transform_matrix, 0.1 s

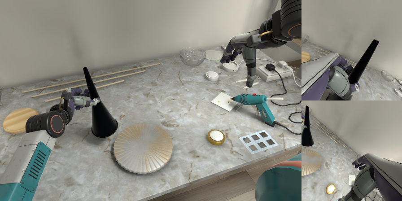R 495 -131 386, 0 0 -100, 100 0 0, 93, tips 15 -10 122, 21 103 119, 4 105 123, -13 105 119, -28 101 98. L 704 258 233, 31 -85 -43, -94 -34 0, 25, tips 15 -24 122, 23 -64 123, 6 -65 123, -8 -28 65, -17 -31 57. Camera 91 255 740, 70 -24 -67, -33 -94 -1
right matrix: 0.000 1.000 -0.001 0.495 1.000 0.000 0.000 -0.131 0.000 -0.001 -1.000 0.386; gripper: 0.093; thumb: 0.015 -0.010 0.122; index: 0.021 0.103 0.119; middle: 0.004 0.105 0.123; ring: -0.013 0.105 0.119; little: -0.028 0.101 0.098
left matrix: 0.145 -0.941 0.307 0.704 -0.401 -0.339 -0.851 0.258 0.905 0.000 -0.426 0.233; gripper: 0.025; thumb: 0.015 -0.024 0.122; index: 0.023 -0.064 0.123; middle: 0.006 -0.065 0.123; ring: -0.008 -0.028 0.065; little: -0.017 -0.031 0.057

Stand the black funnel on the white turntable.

right matrix: 0.000 1.000 -0.001 0.495 1.000 0.000 0.000 -0.131 0.000 -0.001 -1.000 0.385
left matrix: 0.092 -0.977 0.193 0.673 -0.416 -0.214 -0.884 0.219 0.905 0.001 -0.426 0.234; gripper: 0.011; thumb: 0.016 -0.046 0.115; index: 0.022 -0.054 0.120; middle: 0.006 -0.054 0.119; ring: -0.008 -0.028 0.063; little: -0.016 -0.031 0.058
